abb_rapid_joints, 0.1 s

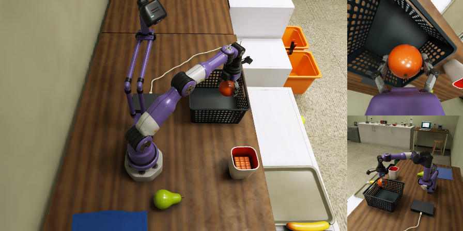R joints -41 49 45 3 86 -3, 336 284 139, 0 0 -100, 65 -76 0, 69. Camera 122 -426 934, -1 58 -81, 100 2 0
MoveAbsJ [-40.6,48.9,45.3,3.0,85.9,-2.6], vmax, fine, tool0;
g_MoveTo 68.8;

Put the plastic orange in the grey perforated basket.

MoveAbsJ [-41.1,52.8,47.4,1.0,79.7,-0.6], vmax, fine, tool0;
g_MoveTo 59.0;
